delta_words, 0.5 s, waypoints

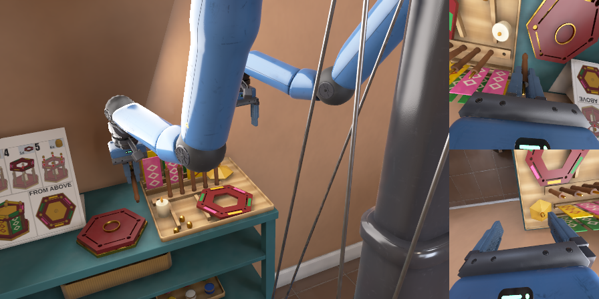R 29 446 1077, 0 100 0, -91 0 -42, 94. L -295 518 894, -6 98 16, -93 0 -37, 14. Base. Camera 1450, -2 44 90, 100 5 0

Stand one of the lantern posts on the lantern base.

R right 0 L left 88 near 82 tipaway 0 close 14 B500500500
